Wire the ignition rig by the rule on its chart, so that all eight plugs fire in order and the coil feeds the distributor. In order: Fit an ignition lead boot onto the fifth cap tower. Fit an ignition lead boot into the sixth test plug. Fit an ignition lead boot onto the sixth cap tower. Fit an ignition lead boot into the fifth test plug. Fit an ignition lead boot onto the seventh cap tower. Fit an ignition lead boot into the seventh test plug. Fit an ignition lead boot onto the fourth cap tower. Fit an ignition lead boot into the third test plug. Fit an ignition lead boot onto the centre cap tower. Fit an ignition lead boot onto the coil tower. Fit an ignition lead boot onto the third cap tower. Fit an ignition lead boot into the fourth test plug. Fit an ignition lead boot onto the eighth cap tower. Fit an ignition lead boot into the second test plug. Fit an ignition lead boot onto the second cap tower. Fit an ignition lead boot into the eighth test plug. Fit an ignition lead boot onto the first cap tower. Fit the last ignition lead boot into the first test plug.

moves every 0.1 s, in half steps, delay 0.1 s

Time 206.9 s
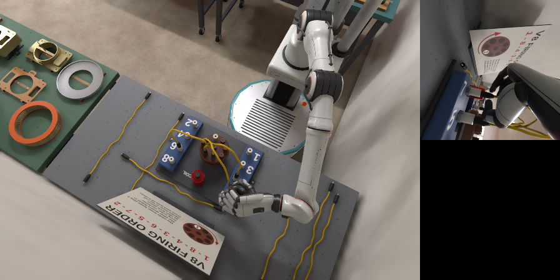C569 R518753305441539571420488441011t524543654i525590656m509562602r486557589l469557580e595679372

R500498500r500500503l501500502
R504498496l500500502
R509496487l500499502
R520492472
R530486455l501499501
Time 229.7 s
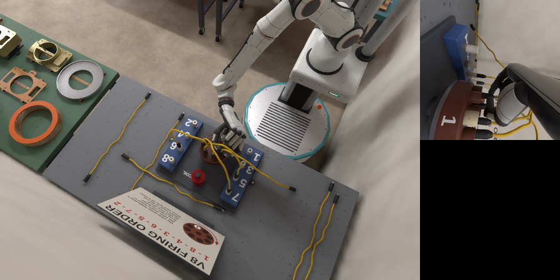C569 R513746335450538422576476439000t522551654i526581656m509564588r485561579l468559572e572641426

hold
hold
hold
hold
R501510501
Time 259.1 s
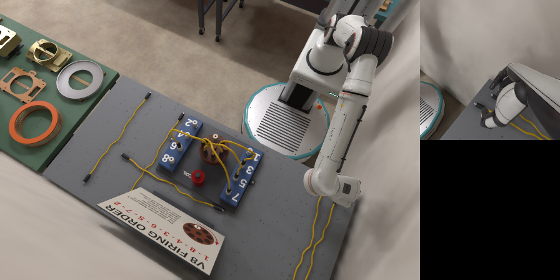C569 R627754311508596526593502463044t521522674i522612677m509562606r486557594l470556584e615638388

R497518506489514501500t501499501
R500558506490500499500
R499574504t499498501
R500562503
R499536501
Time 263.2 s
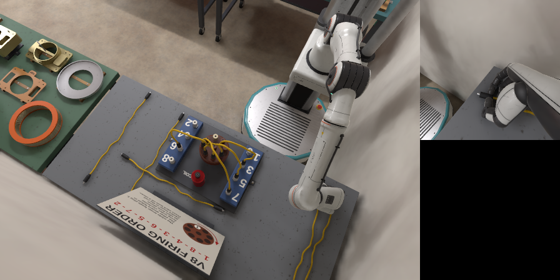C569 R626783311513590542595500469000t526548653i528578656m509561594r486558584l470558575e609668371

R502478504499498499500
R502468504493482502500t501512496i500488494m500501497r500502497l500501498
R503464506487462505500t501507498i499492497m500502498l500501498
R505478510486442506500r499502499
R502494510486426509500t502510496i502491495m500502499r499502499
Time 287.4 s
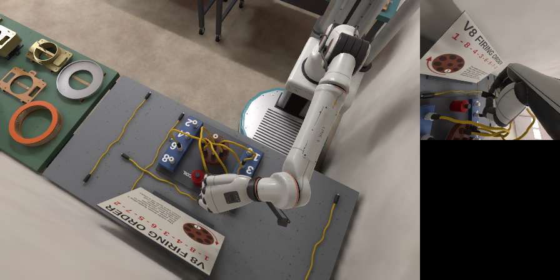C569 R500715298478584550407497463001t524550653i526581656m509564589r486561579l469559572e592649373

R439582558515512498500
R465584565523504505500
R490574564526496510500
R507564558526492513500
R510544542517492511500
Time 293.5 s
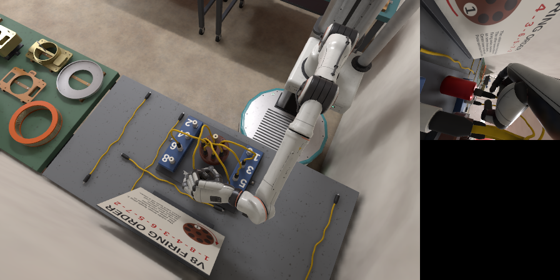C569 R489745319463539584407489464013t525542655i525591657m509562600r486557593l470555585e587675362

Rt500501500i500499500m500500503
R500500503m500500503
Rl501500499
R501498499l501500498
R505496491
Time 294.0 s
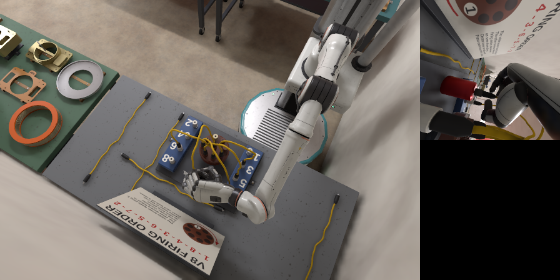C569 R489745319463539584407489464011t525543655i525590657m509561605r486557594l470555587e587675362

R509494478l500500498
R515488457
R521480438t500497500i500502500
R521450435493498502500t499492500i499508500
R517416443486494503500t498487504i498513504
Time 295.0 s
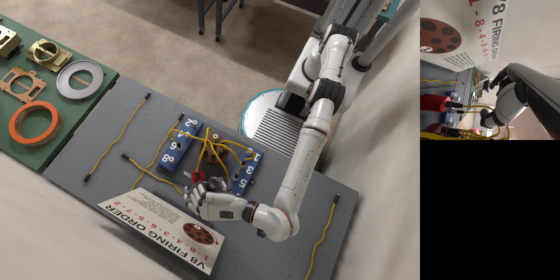C569 R495711299458551575409480463051t521517675i521617677m509562605r486557594l470555585e594668361

R512380535502506504500
R512396535503506503500t500497500
R509414532501504501500t499498500
R505440524
R504464517499502501500
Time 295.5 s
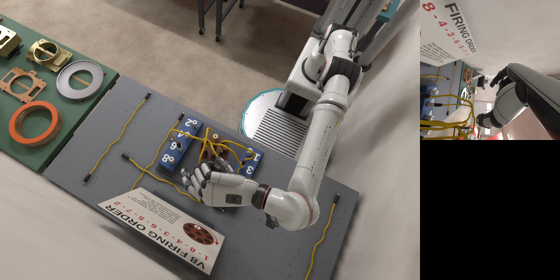C569 R497683307459549577409477465063t522508677i521624678m509562605r486557594l470555585e596654367

R502484510
hold
hold
hold
B500499500
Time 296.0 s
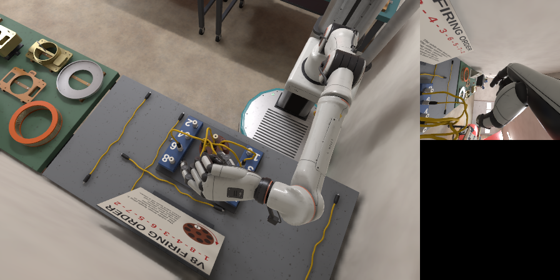C569 R497680308459549577409477466064t522508677i521624678m509562605r486557594l470555585e596653368

B500496500
B500491500
B500485500
B500479500
B500475500
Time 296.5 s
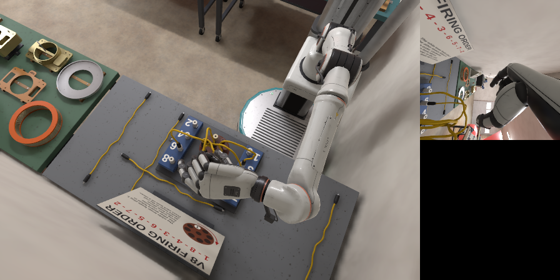C569 R493680310459549577409477466064t522508677i521624678m509562605r486557594l470555585e591653371

B500470500
B500465501
B500460501
B499455500
B499453500
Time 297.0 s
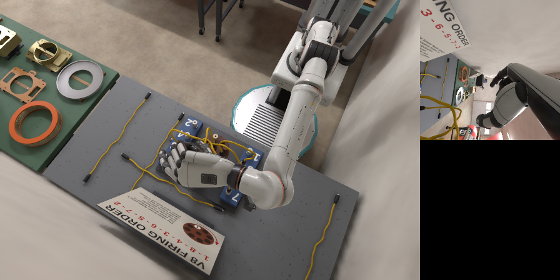C569 R477680319459549577409477466064t522508677i521624678m509562605r486557594l470555585e573653381

B500449501
B500445501
B500441500
B499438500
B499435500
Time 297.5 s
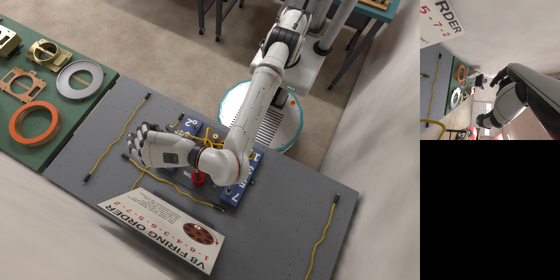C569 R454680332459549577409477466064t522508677i521624678m509562605r486557594l470555585e552653392

B500433501
B500430501
B500429500
B500429500
B500426501
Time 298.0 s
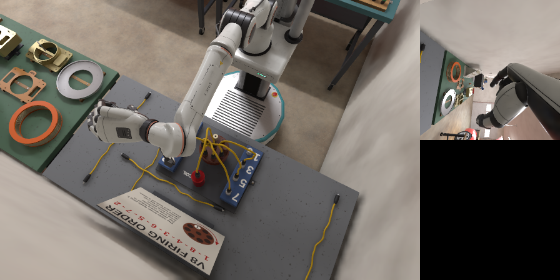C569 R418680352459549577409477466064t522508677i521624678m509562605r486557594l470555585e513653414

B499426501
B499426501
B500427500
B500427500
B500429501
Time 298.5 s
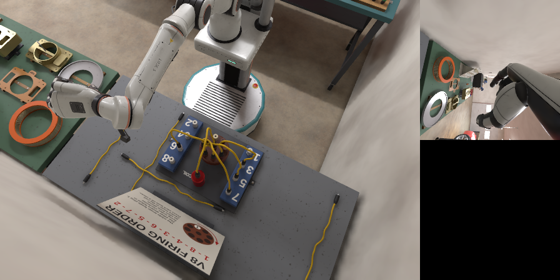C569 R382680371458549576409477466064t522508677i521624678m509562605r486557594l470555585e477653433

B500430501
B499431501
B499434500
B500436500
B500439501
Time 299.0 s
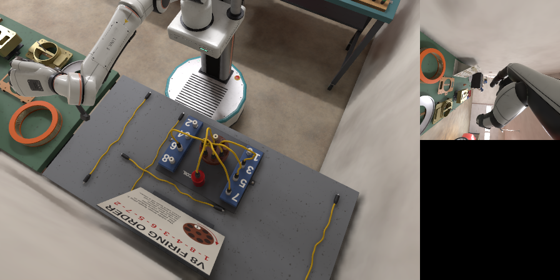C569 R352680387458549576409477465064t522508677i521624678m509562605r486557594l470555585e451653448

B500442501
B499446500
B499450500
B500453501
B500457501
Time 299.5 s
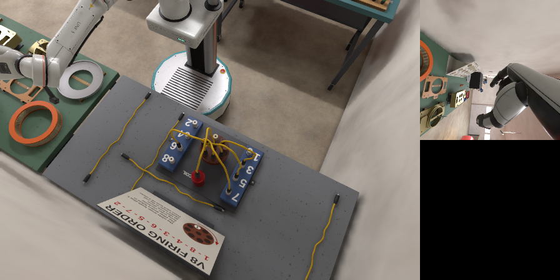C569 R323680403458549576409477465064t522508677i521624678m509562605r486557594l470555585e419653465

B500462500
B500466500
B500472500
B500477500
B500482500
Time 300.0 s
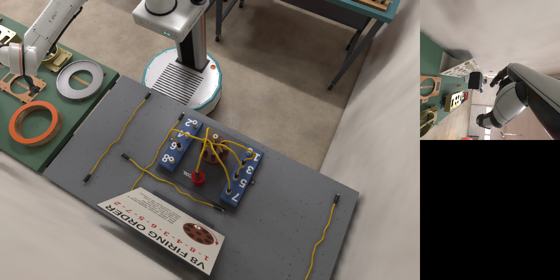C569 R307680411458550576409477465064t522508677i521624678m509562605r486557594l470555585e406653472

B500487500
B500492500
hold
hold
R504498501
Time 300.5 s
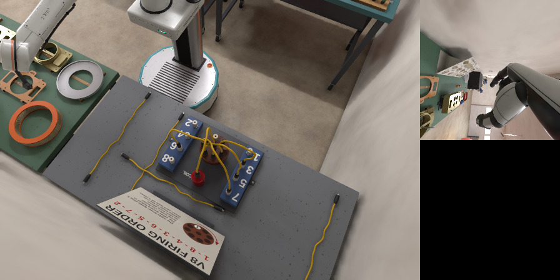C569 R302680414458549576409477465064t522508677i521624678m509562605r486557594l470555585e400653475

R511504499497496503500
R524510495495492506500
R542516490490486508500
R555524485488480510500
R563528484486476512500
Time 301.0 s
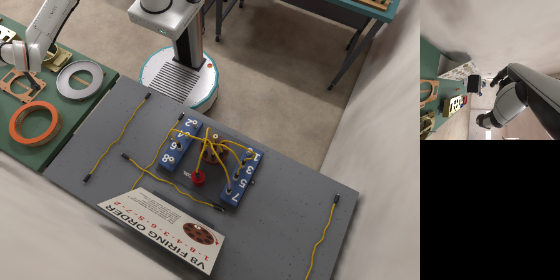C569 R307683412452551571412472461064t521508677i521624678m509562605r486557594l470555585e405645479

R567532486483470509500
R567532488482466508500
R573534491482462505500
R579538491482456502500
R580540492480452501500
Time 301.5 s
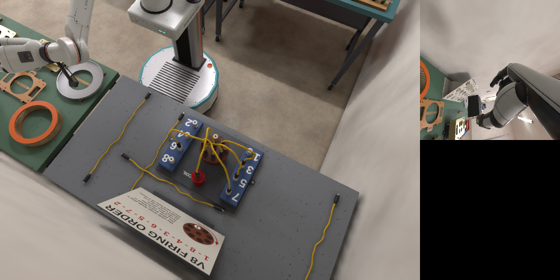C569 R324692407428553545431456442064t522508677i521624678m509562605r486557594l470555585e417628493

R587544493479446497500
R596548493480440492500
R596546496483440489500
R589542497484444488500
R581536498488448486500
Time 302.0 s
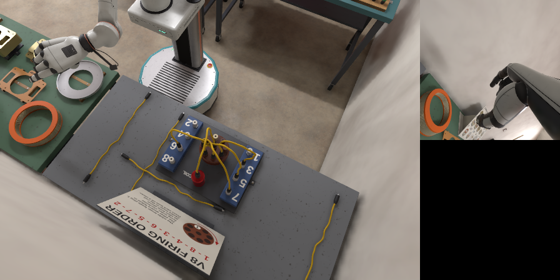C569 R349704401419559493466445424064t521508677i521624678m509562605r486557594l470555585e424616513

R576532496492450485500
R575528498494452483500
R575528498495454482500
R578526498499454480500
R578526498502454480500
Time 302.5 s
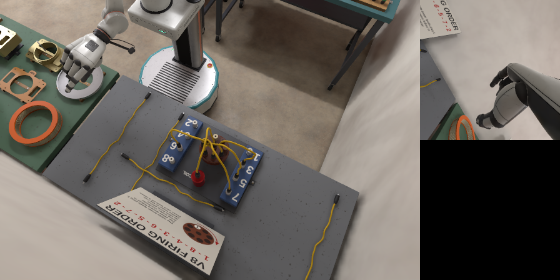C569 R375715398443567452498441419064t521508677i521624678m509562605r486557594l470555585e425612525

R576526499503456481500
R576528499506456481500
R576524496509456481500
R578526498512456481500
R581526498516454479500
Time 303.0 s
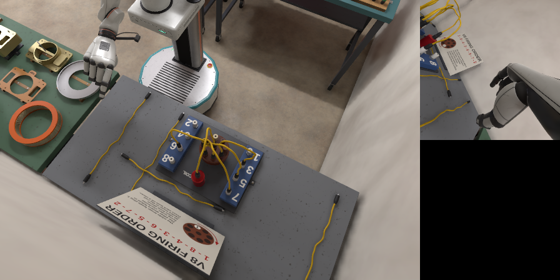C569 R397723398473576441520444419064t521508677i521624678m509562605r486557594l470555585e424612526

R583526495518454481500
R585524493520454483500
R589526492525452485500
R592530492529450486500
R596534490535450488500
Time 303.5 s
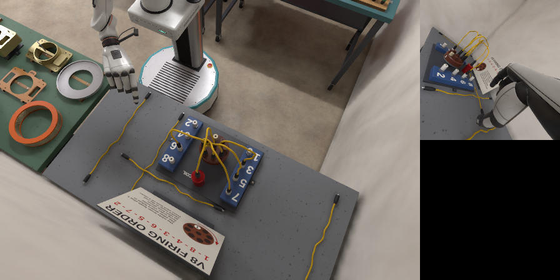C569 R424731398509588454546455424064t521508677i521624678m509562605r486557594l470555585e421615518

R597540491538450494500
R596548493543448501500
R585566493546452509500
R575584492548458519500
R551592495535470518500
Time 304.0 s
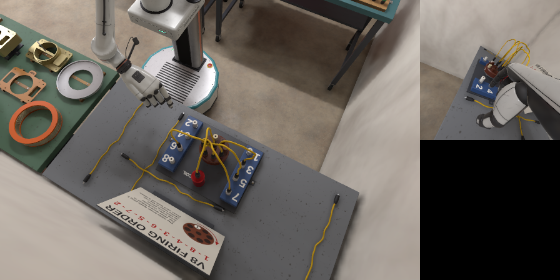C569 R452748399519598505581487443064t521508677i521624678m509562605r486557594l470555585e423630489

R524588497516486509500
R504568501503496503500
R499544501
R499522501
hold
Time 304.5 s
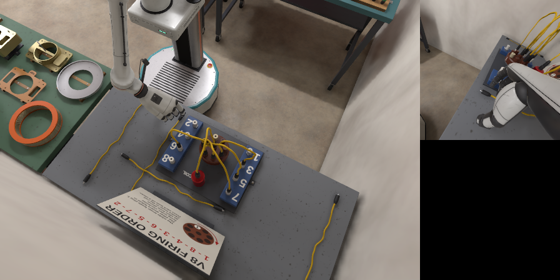C569 R457767399510597520587501451064t521508677i521624678m509562605r486557594l470555585e425640478

hold
hold
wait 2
R497496503
hold
hold
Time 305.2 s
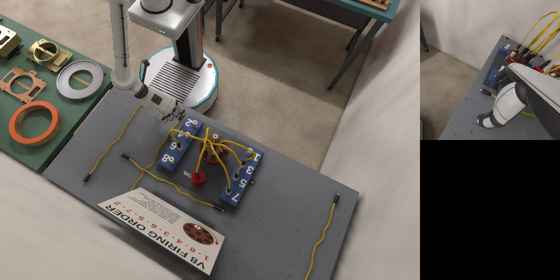C569 R456768399511598519587500451064t521508677i521624678m509562605r486557594l470555585e425640478

R499500501
R499508501
R497516500500498500500
R497522500
R497524500500498500500
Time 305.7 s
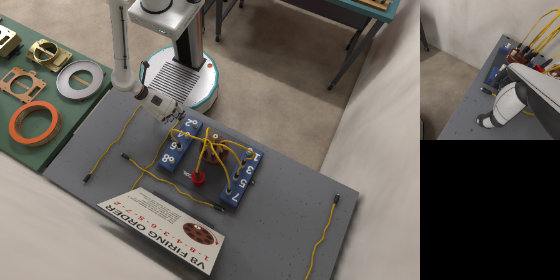C569 R456771399510598519588500452064t521508677i521624678m509562605r486557594l470555585e424642476

R499522501
R496518502500498500500
R486508503497492500500
R473500505497482500500
R459498506500472500500
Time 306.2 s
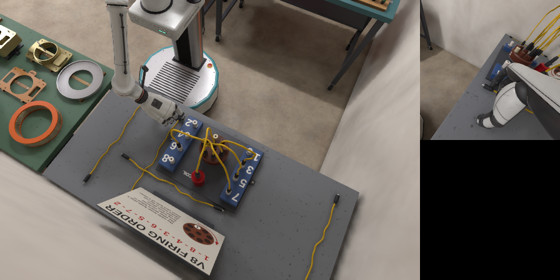C569 R453775399509598519591500459064t521508677i521625678m509562605r486557594l470555585e423646474

R452498505501468501500
R456498506501472501500
R468498506501478499500t500502500i500496501
R487492505504488498500t500507500i500490501
R503486503506496500500t500511500i500487497
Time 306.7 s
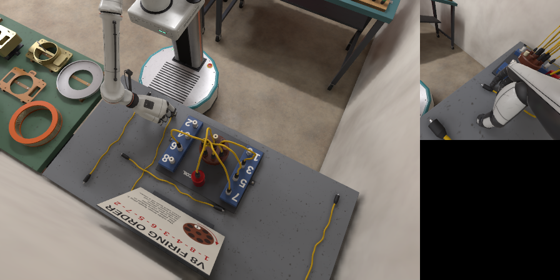C569 R443775400505598521598499480062t522509677i521622678m509562605r486557594l470555585e419651470

R510482501506500500500t500510499i500490494
R510482501506500500500t500509494i501490484
R508484500506500500500t500509488i502489482
R508484500507500498500t501508484i502490486
R510490501507500498500t500503491i502490494
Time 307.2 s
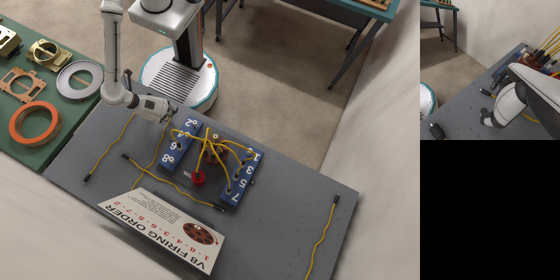C569 R446770400505596527598500480032t522527665i524599658m509562605r486557594l470555585e420653469

R510496501507500498500t501505490i501492499
R510500501507500498500t501510493
R508498500506502497500t502511495
R508498500504502498500t501509498
R507498501506500500500t499496502i500497499r500500499
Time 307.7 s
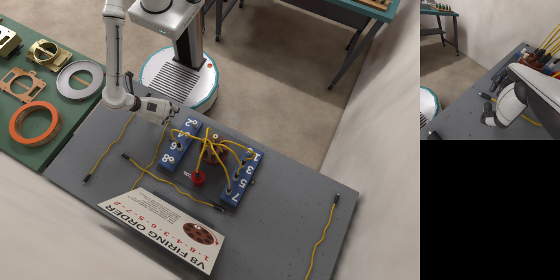C569 R449770399507594533598500480016t524540655i525592657m509562605r486557594l470555585e421656467

R509498502507500498500t500501498i501493497m500500497r500501496l500501497
R510500501506500497500t501502500i500499500m500500501r499500500l500501500
R508498500504500498500t501505498i500499500m500500501r499500500l501500500
R510498501506500500500t500503500i499504501r500500502l500499502
R510498501507500498500t500501500
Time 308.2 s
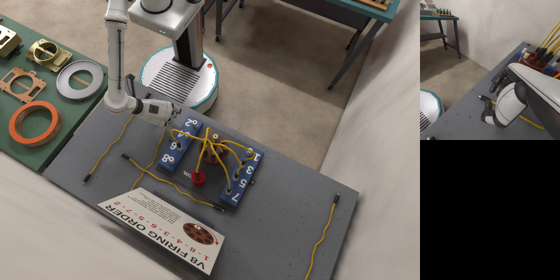C569 R452770399508592538598500480013t524542654i525589656m509561605r486557593l470556584e422660465

R509500502506500497500
R507500501504500498500
R507498501506500500500
R506498500504500498500
R504498501
